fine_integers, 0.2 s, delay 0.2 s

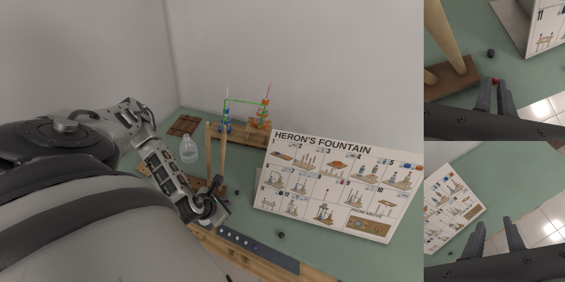R 430 -320 385, 57 0 -82, 0 -100 0, 31. L 304 191 40, 65 -9 -75, -13 -99 0, 11. Base. Head 45 43. Camera 99 58 573, 51 51 -69, 71 -71 0
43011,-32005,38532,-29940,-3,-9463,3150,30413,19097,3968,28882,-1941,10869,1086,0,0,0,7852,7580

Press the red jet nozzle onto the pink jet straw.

42997,-31985,38578,-29941,-5,-9466,3150,26027,27144,7212,28970,-357,12908,0,-1,-1,3,7827,7585
